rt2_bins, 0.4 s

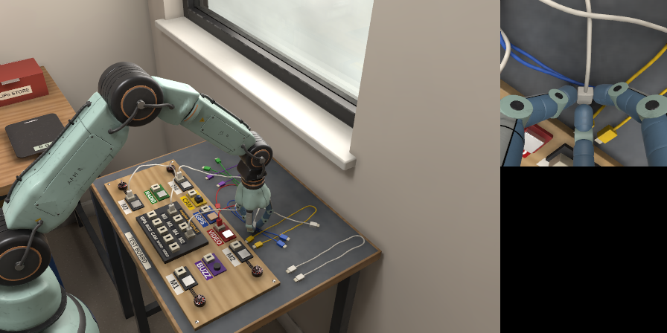R 474 -213 24, 1 1 -100, -12 -99 -1, 13, tips 0 -15 147, 15 9 147, -10 6 147. Base. Camera -280 -744 934, 64 46 -61, 58 -81 0

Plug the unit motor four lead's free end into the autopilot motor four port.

0 128 128 141 128 128 128 255 128 135 125 121 124 124 134 125 124 128 128 128
